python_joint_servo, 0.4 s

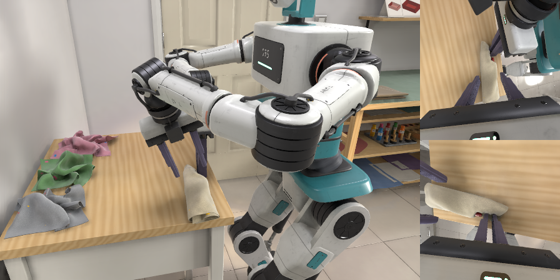R joints 78 16 -90 114 -103 84 96, 328 28 817, 0 14 -99, 2 -99 -14, 12. L joints 84 43 -81 103 109 -91 -26, 378 124 896, -30 -25 -92, -95 -1 31, 60. Torso joints 304. Base. Camera 470 790 1270, -19 -89 -41, -98 21 0
right.servo_j([1.364, 0.280, -1.562, 1.981, -1.790, 1.470, 1.681])
right.gripper.move(0.012)
left.servo_j([1.465, 0.747, -1.418, 1.806, 1.906, -1.595, -0.447])
left.gripper.move(0.060)
torso.move(0.304)
base.move(0.000, 0.000, 0.000)

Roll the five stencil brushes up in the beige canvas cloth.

right.servo_j([1.355, 0.282, -1.571, 1.981, -1.801, 1.461, 1.679])
right.gripper.move(0.021)
left.servo_j([1.465, 0.746, -1.417, 1.803, 1.908, -1.597, -0.448])
